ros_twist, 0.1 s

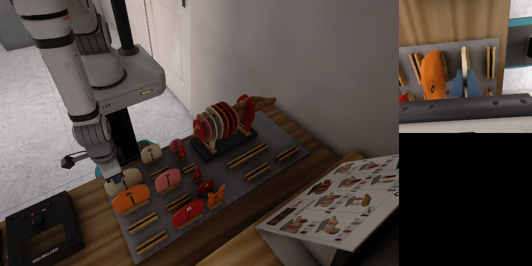R 416 -114 873, 0 0 -100, -100 1 0, 5. Base. Camera 853 -107 1495, -55 38 -74, 55 84 3

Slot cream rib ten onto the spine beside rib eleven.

twist: {linear: {x: 0.000, y: 0.000, z: 0.024}, angular: {x: 0.00, y: 0.00, z: 0.00}}
gripper: {position: 0.000}
cmd_vel: {linear: {x: 0.000, y: 0.000}, angular: {z: 0.00}}
